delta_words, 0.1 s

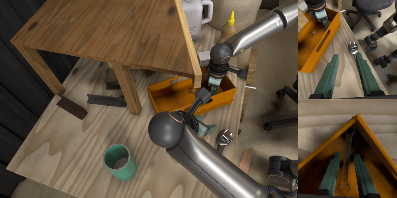R 166 775 522, 1 100 0, -43 0 -90, 28. L 85 564 286, 44 79 43, 75 -5 -66, 36. Camera 797, -10 83 55, 99 12 0

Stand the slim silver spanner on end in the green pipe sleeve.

R down 8 L right 0
